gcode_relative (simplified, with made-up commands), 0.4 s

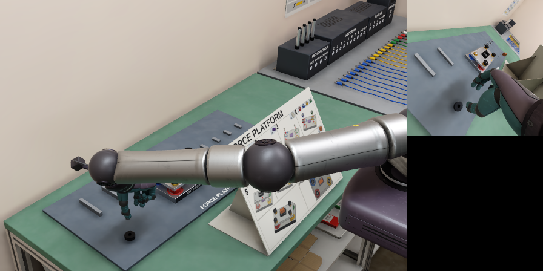R 605 326 93, 1 -1 -100, 25 -97 1, 39, tips 16 20 124, 24 74 126, 6 74 125, -10 40 66, -21 39 59. Base. Camera -165 1018 951, 53 -66 -53, -78 -62 1

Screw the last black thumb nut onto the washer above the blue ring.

G91 G1 X-1.1 Y7.0 Z-13.9 A-0.3 B0.2 C2.3 S39.0
